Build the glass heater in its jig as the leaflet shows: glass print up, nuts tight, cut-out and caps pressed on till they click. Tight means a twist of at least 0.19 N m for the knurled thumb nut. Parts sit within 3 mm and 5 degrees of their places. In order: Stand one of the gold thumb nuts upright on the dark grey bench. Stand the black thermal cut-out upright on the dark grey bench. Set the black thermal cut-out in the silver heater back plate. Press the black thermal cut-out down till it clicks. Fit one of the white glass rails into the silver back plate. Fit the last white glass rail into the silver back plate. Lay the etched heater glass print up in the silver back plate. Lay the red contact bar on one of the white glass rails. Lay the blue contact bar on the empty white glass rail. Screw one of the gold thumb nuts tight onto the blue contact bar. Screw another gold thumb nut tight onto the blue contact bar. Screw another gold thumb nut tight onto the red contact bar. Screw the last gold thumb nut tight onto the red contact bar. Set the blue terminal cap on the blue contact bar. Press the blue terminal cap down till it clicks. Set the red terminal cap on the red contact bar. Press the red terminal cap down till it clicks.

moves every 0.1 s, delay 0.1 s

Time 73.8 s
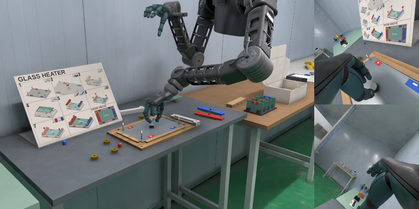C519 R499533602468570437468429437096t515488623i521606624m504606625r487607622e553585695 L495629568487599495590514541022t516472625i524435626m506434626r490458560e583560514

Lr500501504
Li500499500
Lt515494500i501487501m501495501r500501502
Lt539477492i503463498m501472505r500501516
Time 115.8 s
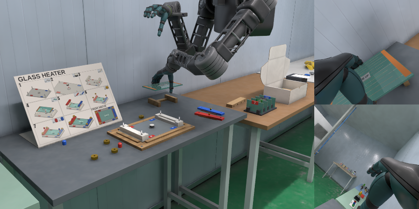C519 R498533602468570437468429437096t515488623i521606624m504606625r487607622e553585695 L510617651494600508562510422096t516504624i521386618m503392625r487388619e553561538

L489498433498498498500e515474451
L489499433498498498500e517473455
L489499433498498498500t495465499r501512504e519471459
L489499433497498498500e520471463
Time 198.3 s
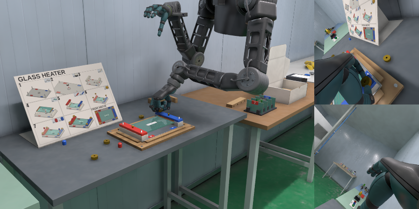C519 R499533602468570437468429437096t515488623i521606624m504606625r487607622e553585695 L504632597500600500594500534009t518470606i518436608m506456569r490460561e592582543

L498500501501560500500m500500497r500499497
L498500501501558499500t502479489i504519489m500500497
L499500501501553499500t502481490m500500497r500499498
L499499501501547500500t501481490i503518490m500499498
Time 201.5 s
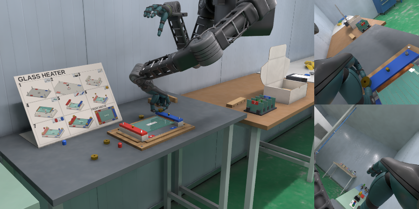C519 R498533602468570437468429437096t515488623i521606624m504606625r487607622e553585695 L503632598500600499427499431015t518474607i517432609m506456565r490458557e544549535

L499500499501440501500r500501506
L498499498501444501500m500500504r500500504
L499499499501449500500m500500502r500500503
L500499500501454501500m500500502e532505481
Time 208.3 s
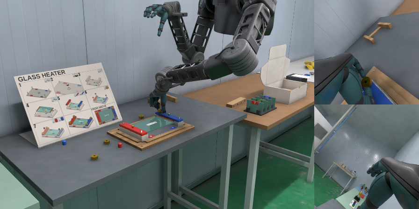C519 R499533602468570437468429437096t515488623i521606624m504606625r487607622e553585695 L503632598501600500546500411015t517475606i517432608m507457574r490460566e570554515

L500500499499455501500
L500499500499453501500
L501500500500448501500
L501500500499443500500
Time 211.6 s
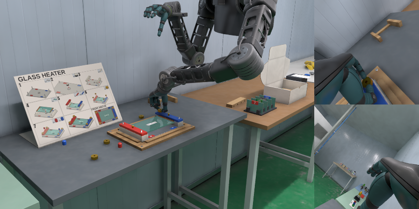C519 R498533602468570437468429437096t515488623i521606624m504606625r487607622e553585695 L503631598499600500551501414010t523471607i518437608m507456563r490457556e575558516

hold
L501504502t496481490i504519489
L501503502t498493497i501507497m500501501r500501500
L501501501t500501500i500499500r500501501
Lt500503500i500497500
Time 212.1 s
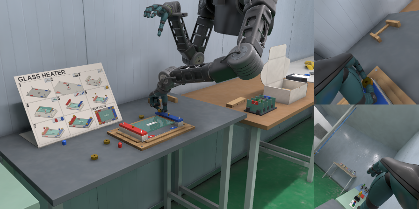C519 R498533602468570437468429437096t515488623i521606624m504606625r487607622e553585695 L503631598499600501551501414010t523471607i518437608m507455563r490457556e575557516

L500499501t500506501i500495500
L500492501t496508500i499492499m500501505r500501504
L499483501500499500500t495504500i499494500m500501507r500501505
L496474502500491500500t495500499i499497500m500501507r500501505
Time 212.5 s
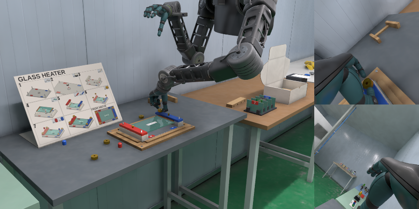C519 R499533602468571437468429437096t515488623i521606624m504606625r487607622e553585695 L503629598500600501550501414020t521479607i517430608m507457566r490458559e575557515

L491469504499480500500m500500506r500501505
L481474508499467500500i500501500r500501504
L471483513500458500500r500501503
L465494516500452500500
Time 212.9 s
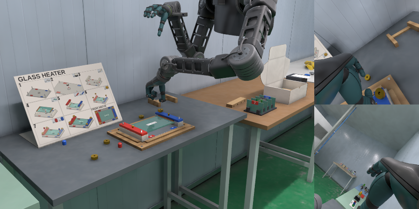C519 R499533602468570437468429437096t515488623i521606624m504606625r487607622e553585695 L497619600500600500576500435019t517477606i517429608m507457573r490460565e576558516

L465503515500450500500m500499501r500500501e488535550
L471514512500455501500
L478521509499463501500
L488523506499475501500
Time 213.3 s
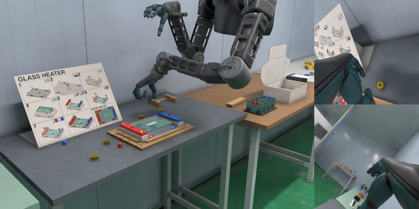C519 R498533602468571437468429437096t515488623i521606624m504606625r487607622e553585695 L484621605500600501600500494019t517477606i517429608m507456574r490460566e572571534

L495519503499485500500
L500512500499493500500
hold
hold
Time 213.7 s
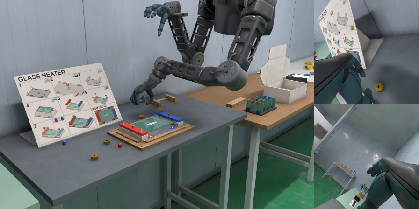C519 R499533602468571437468429437096t515488623i521606624m504606625r487607622e553585695 L482627606500600500599500513019t517477606i517429608m507456574r490460566e572576544

hold
L496507503
L493514504501500500500
L494520505
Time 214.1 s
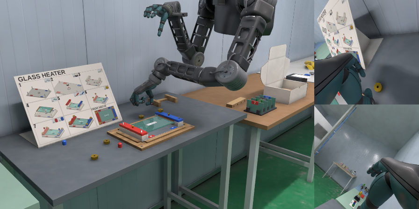C519 R499533602468570437468429437096t515488623i521606624m504606625r487607622e553585695 L481629607500600500599500513019t517477606i517429608m507456574r490460566e572577545

L497523502
L499525501
L499524500e499502504
L500521500e499501503
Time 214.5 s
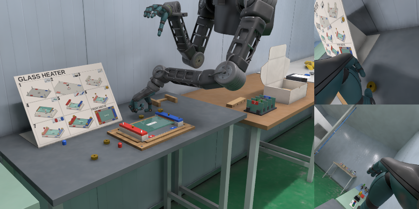C519 R499533602468571437468429437096t515488623i521606624m504606625r487607622e553585695 L480638608500600501599500513019t517477606i517429608m507456574r490460566e571578548

L500517499
L501510500
hold
hold
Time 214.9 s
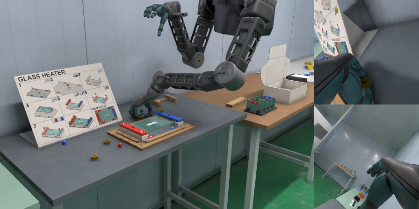C519 R499533602468571437468429437096t515488623i521606624m504606625r487607622e553585695 L480644608500600501599500513019t517477606i517429608m507456574r490460566e571578550

L500500500
Lt500495500i500505500
hold
Li501505500
Li501505500
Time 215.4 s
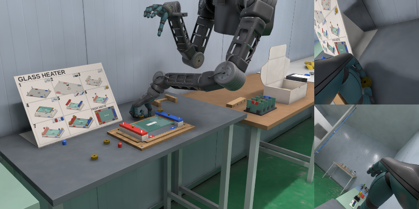C519 R499533602468571437468429437096t515488623i521606624m504606625r487607622e553585695 L480644608500600501599500513013t517473606i517433608m507456574r490460566e571578550

Lt501499500i501505500
Lt500502500i500501500
Lt500499499i500502498m500500499r500500499
Lt500496498i500503497m500500497r500500497
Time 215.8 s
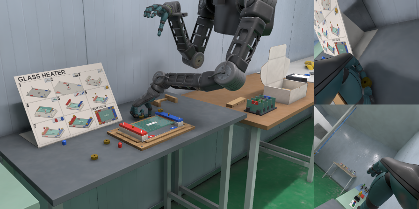C519 R499533602468571437468429437096t515488623i521606624m504606625r487607622e553585695 L480644608500600501599500513012t517474607i518436608m507456574r490460566e571578550

Lt500494498i501505498
Lt500496498m500500497r500500497
Lt500495498i501507498m500500497r500500497
L500497500t500495498m500500497
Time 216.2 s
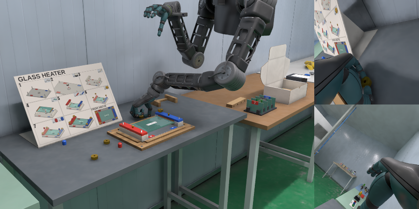C519 R499533602468571437468429437096t515488623i521606624m504606625r487607622e553585695 L480644608500600501599500513010t517471606i518436608m507456571r490460562e571578550

L500493500m500500497r500500497
L499487500500499500500
L500481500m500500497r500499497
L502470499500495500500
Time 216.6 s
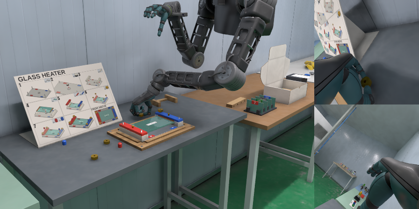C519 R499533602468570437468429437096t515488623i521606624m504606625r487607622e553585695 L480640608500600501599500514010t517471606i518436608m507456567r490460559e571578549

L506461495500491500500m500500497r500499498
L516455488499485500500e507500491
L527456480499480500500
L539466471500476500500m500499498r500499499
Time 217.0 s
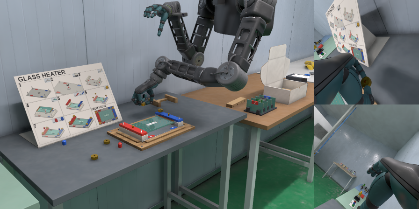C519 R498533603468570437468429437096t515488623i521606624m504606625r487607622e553585695 L485624605499600500596501529010t517471606i518436608m507456564r490458557e573578547

L547480465500473500500
L552492462499471500500
L553499462499472499500e540503487
L552504462499474499500e541499485
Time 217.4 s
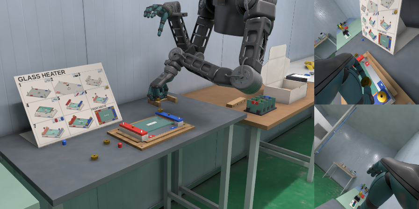C519 R499533602468570437468429437096t515488623i521606624m504606625r487607622e553585695 L503617591499600501578501562010t517471606i518436608m507455562r490457556e586580542

L549509463499477500500e541496485
L541517470499482500500e536496488
L530523479499487499500
L515522489500493499500
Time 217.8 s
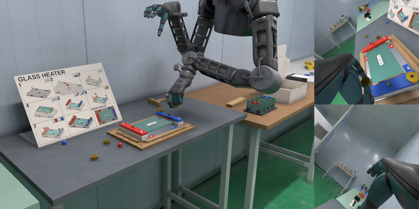C519 R499533602468571437468429437096t515488623i521606624m504606625r487607622e553585695 L522621577499600500557501582010t517471606i518436608m507455562r490457556e602579536

L505517495500497500500
L501510499
hold
hold
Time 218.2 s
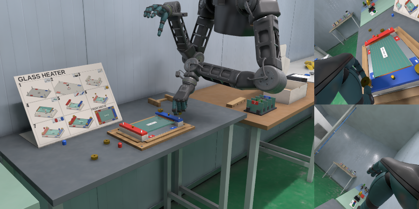C519 R499533602468571437468429437096t515488623i521606624m504606625r487607622e553585695 L524627575499600500553501585010t517471606i518436608m507455562r490457556e607579535

L499500500
hold
L500504500
L500509501
L500512501
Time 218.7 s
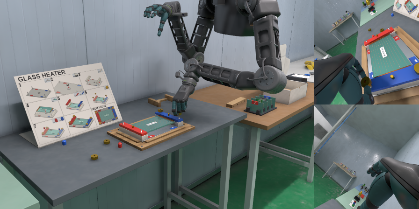C519 R499533602468570437468429437096t515488623i521606624m504606625r487607622e553585695 L524629575499600500553501585010t517471606i518436608m507455562r490457556e607579536

L500510500
L500506499
hold
hold
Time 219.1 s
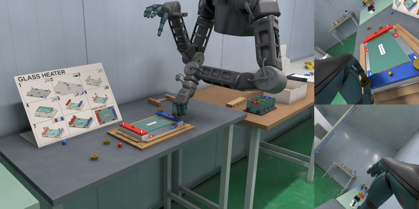C519 R499533602468570437468429437096t515488623i521606624m504606625r487607622e553585695 L524632575499600500553501585010t517471606i518437608m507455562r490457556e607579536

L499500500501505499500t501491497i502511495m500500501r500500501
L499500500501514499500t502486494i504516491
L498500499500532499500t502485493i504517491e503478464
L497500499500549500500t502484493i500517491r500499499
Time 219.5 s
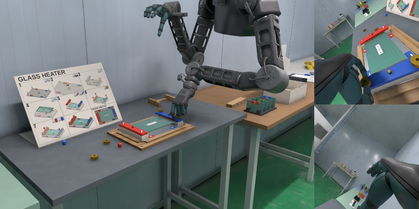C519 R499533602468571437468429437096t515488623i521606624m504606625r487607622e553585695 L524632575500600501564500577008t516470606i525439607m507455563r490457557e608578533

L496500500501558500500t505486494i493513493
L497499500501560500500t507487494m500500499e495449447
L498500500501561499500i497514493
L497500501501559499500t506489494i496513493
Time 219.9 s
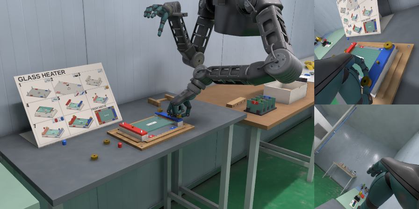C519 R499533602468570437468429437096t515488623i521606624m504606625r487607622e553585695 L524632575501600500600499497008t516469607i522438608m507455563r490457556e606556509

L497500501501551500500t504490495i498512494
L498500500501543500500t501491495i502511495
L499500501501539500500t499492496i502510496
L499500501501537500500
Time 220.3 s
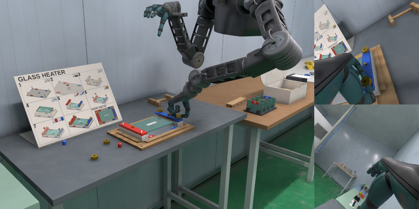C519 R499533602468570437468429437096t515488623i521606624m504606625r487607622e553585695 L523632575501600499582499443009t521470607i518437608m507455562r490457556e600546502

L499500501501534500500t499491496i502511495e468479494
L499500501501533499500
L499500501500534499500
L500500501500537499500
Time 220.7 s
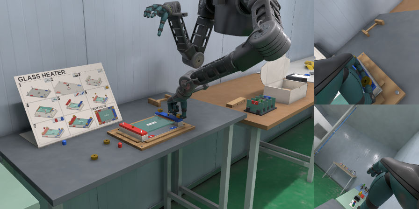C519 R499533602468570437468429437096t515488623i521606624m504606625r487607622e553585695 L523632576500600500546499411009t520470607i518437608m507455562r490457556e589538499

L500500501501539500500
L500500501501543500500
L500500501500550499500
L501500501500556499500e459510522
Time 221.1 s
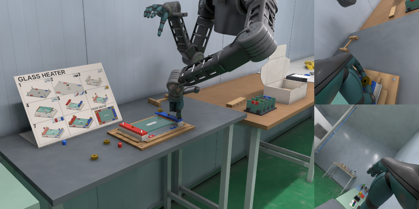C519 R499533602468571437468429437096t515488623i521606624m504606625r487607622e553585695 L523632576500600500491500400009t520470606i518437608m507455562r490457556e579539502

L501500501500560499500t499490495i502512494
L502500501500561500500
L502500500499561500500e458503529
L502500500499560499500
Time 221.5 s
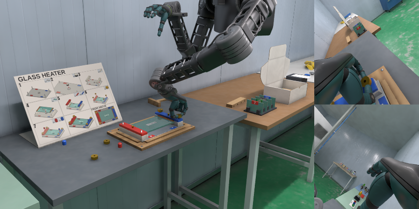C519 R499533602468571437468429437096t515488623i521606624m504606625r487607622e553585695 L523632577499600500420499440009t519470606i518437608m507455562r490457556e563543512

L501500500499560499500i502513494
L501500499500560500500e467492526
L501500499500560500500
L501500498499553500500e477488519
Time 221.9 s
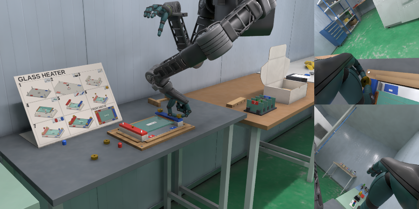C519 R499533603468571437468429437096t515488623i521606624m504606625r487607622e553585695 L524632577499600500402499520009t519470606i518437608m507455562r490457556e549542523

L501500499499532500500
hold
hold
hold
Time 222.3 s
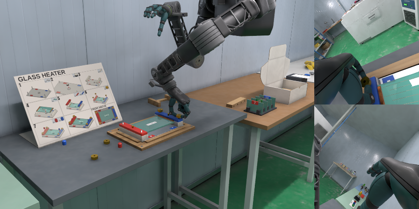C519 R499533603468571437468429437096t515488623i521606624m504606625r487607622e553585695 L524632576499600500417500556009t519470606i518437608m507455562r490457556e543538528

L500500499500494500500t499494497i501508496
L499500500500485500500t500498499i501502499
L499500500500467500500t500502500i500499500
L499500500500451500500t501504501i500497500
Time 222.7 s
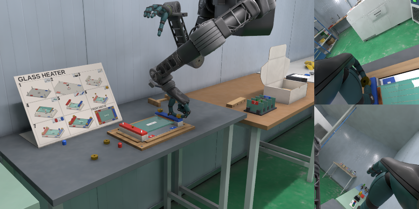C519 R498533603468571437468429437096t515488623i521606624m504606625r487607622e553585695 L524632577499600499410500544010t518470606i518436608m507455562r490457556e544539527

L499500500500442500500e525506477
L499500501500440500500t500502500
L498500501500440501500t500500499i500499500m500500501
L499500500500441501500t499499499m500501505r500502504e537499470
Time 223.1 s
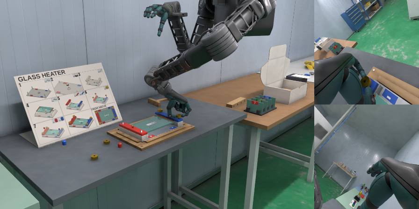C519 R498533602468570437468429437096t515488623i521606624m504606625r487607622e553585695 L524632577500600499406500465015t518474607i518433608m507455562r490457556e553542519

L499500499501441501500
L499500499501440501500m500501507r500502506
L499500499501440500500m500500506r500501505e543491475
L499500499500442500500r500501505
